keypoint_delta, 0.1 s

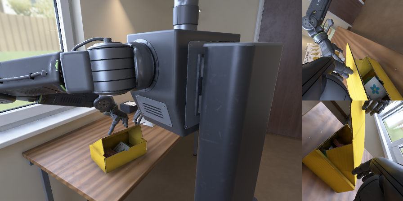R -48 414 930, -16 97 18, -81 -3 -58, 80, tips 13 -7 104, 18 85 105, 3 85 105, -11 86 102, -24 85 87. L -150 345 706, -22 96 17, -63 0 -78, 81, tips 12 8 104, 18 -85 105, 4 -85 105, -11 -86 102, -23 -84 88. Base. Camera 552, 0 29 96, 100 1 0

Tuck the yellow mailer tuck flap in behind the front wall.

R441491525552493483534516495i500500500m500500500r500499500l500500501 L500500500503501504497501497t501498500i500501500m500500500r500500500l500499500 B500500500
